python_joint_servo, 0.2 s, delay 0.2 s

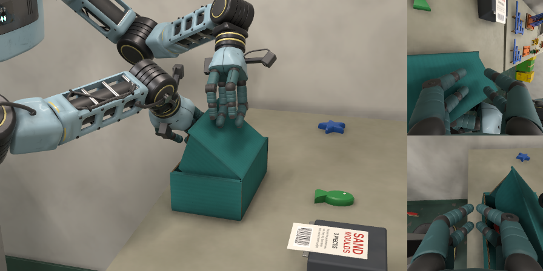R joints 47 27 -69 98 77 -51 56, 433 85 887, 3 74 -67, 100 -3 0, 3, tips 19 -10 131, 19 10 131, -19 9 131, -19 -10 131. L joints 39 18 -30 90 64 -86 124, 533 29 946, 11 -64 -76, -9 -77 64, 29, tips 19 23 131, 19 -23 131, -19 -20 131, -19 23 131. Torso joints 712. Base. Camera 787 -1004 1346, -26 89 -38, 96 27 -1
right.servo_j([0.824, 0.480, -1.201, 1.718, 1.345, -0.891, 0.982])
right.gripper.move(0.003)
right.move_thumb(0.019, -0.010, 0.131)
right.move_index(0.019, 0.010, 0.131)
right.move_middle(-0.019, 0.009, 0.131)
right.move_ring(-0.019, -0.010, 0.131)
left.servo_j([0.673, 0.314, -0.525, 1.574, 1.122, -1.493, 2.169])
left.gripper.move(0.029)
left.move_thumb(0.019, 0.023, 0.131)
left.move_index(0.019, -0.023, 0.131)
left.move_middle(-0.019, -0.020, 0.131)
left.move_ring(-0.019, 0.023, 0.131)
torso.move(0.712)
base.move(0.000, 0.000, 0.000)

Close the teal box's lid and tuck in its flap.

right.servo_j([0.809, 0.497, -1.210, 1.760, 1.319, -0.884, 1.008])
right.gripper.move(0.004)
right.move_middle(-0.019, 0.012, 0.132)
right.move_ring(-0.019, -0.009, 0.130)
left.servo_j([0.614, 0.329, -0.531, 1.609, 1.111, -1.468, 2.164])
left.gripper.move(0.030)
left.move_middle(-0.019, -0.027, 0.132)
left.move_ring(-0.019, 0.024, 0.131)
